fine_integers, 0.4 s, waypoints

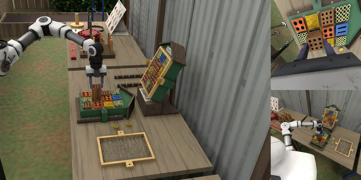R 703 -177 932, 0 -1 -100, 92 -38 0, 50. Base. Camera 37 -1408 1730, 53 68 -51, 81 -58 6
70264,-17721,93161,26053,17406,-72,5009,0,0,0

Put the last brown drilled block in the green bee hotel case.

70962,-17474,90583,26207,17481,-1120,4180,5,-1,-1
